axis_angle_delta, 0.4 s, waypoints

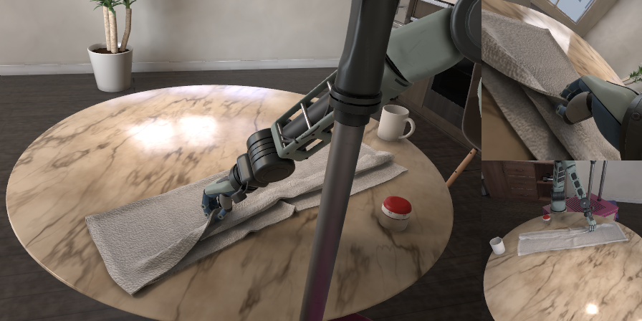R 312 521 763, 0 0 -100, 3 100 0, 0, tips 15 40 99, 18 51 103, 3 50 102, -11 53 103, -23 54 92. Camera -310 122 1337, 75 43 -50, 52 -85 5

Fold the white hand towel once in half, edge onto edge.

position: -0.4 -0.6 1.1; rotation: -0.02 0.02 -1.00 2.5; thumb: 0.2 1.8 -0.9; index: -0.1 -1.6 -0.5; middle: 0.1 -0.7 -0.1; ring: 0.0 -0.5 0.0; little: 0.0 -0.5 0.0
